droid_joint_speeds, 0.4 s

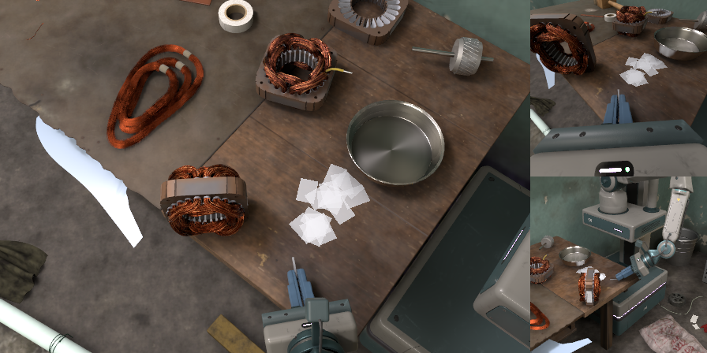R joints -92 67 -29 104 -31 47 -38, 368 313 26, 60 -58 -54, -67 -74 5, 2. Torso joints 294. Camera 276 497 782, 27 -34 -90, -78 -62 0

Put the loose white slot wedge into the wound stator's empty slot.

[0.59, 0.17, 0.23, -1.00, 0.13, 0.91, -1.05, 0.97, 0.001]
